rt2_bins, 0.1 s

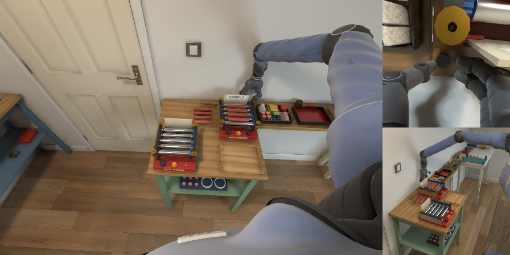R 854 -700 50, 2 -1 -100, 35 94 0, 32, tips 0 -28 177, 15 27 178, -15 27 178. Base. Head -19 51. Camera 130 -35 868, 59 -20 -78, -33 -94 0

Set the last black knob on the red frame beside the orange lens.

0 127 126 126 128 128 127 194 128 128 128 128 128 128 128 128 128 128 128 128 128 128
